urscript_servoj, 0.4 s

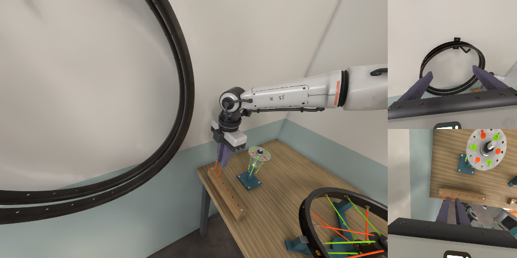R joints 114 16 -122 82 -62 70 116, 512 -89 995, 0 0 -100, -88 -47 0, 18. L joints 52 143 52 85 -46 113 -126, 74 289 1564, 93 14 -34, 23 -94 26, 128. Torso joints 404. Base. Head 3 34. Camera 158 4 1391, 82 4 -57, 5 -100 0
servoj([1.9983, 0.2817, -2.1370, 1.4324, -1.0767, 1.2302, 2.0320]) # right
rq_move(219) # right
servoj([0.8999, 2.5002, 0.8995, 1.4875, -0.7992, 1.9686, -2.2034]) # left
rq_move(0) # left
set_torso([0.404])
set_base([0.000, 0.000, 0.0000])
set_head([0.0494, 0.6008])

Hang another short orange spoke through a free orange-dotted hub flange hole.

servoj([1.9895, 0.2835, -2.1428, 1.4371, -1.0855, 1.2171, 2.0332]) # right
rq_move(255) # right
set_base([0.000, 0.000, -0.0002])
